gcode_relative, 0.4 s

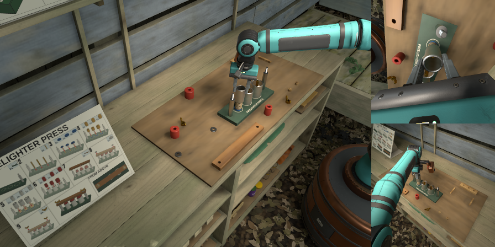R 753 178 142, 0 0 -100, 97 23 0, 41. Camera 513 1213 960, 31 -64 -70, -90 -44 0

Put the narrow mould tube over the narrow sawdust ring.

G91 G1 X-0.5 Y0.1 Z-34.0 A0.0 B0.0 C0.0 S30.8
